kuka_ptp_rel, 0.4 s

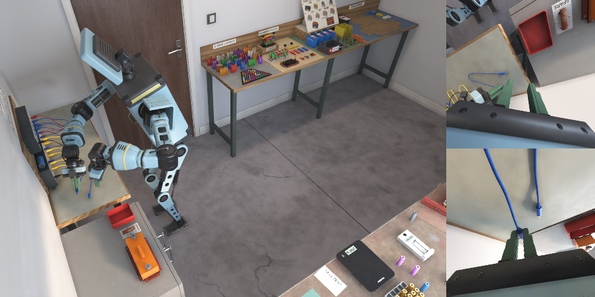R joints 86 -6 -87 62 68 -50 1, 528 193 66, 22 52 -82, -92 38 0, 11. L joints 117 82 -94 120 94 -79 1, 414 375 231, 20 -16 -97, 61 80 -1, 30. Torso joints 475. Base. Camera 435 1616 1432, -37 -63 -68, -85 52 -2

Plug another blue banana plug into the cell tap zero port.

R: PTP_REL {A1 1.86, A2 10.42, A3 4.96, A4 23.15, A5 -20.44, A6 -18.50, A7 41.21}
R: GRIP(0.0)
L: PTP_REL {A1 0.03, A2 0.06, A3 0.03, A4 -0.05, A5 0.05, A6 -0.01, A7 -0.11}
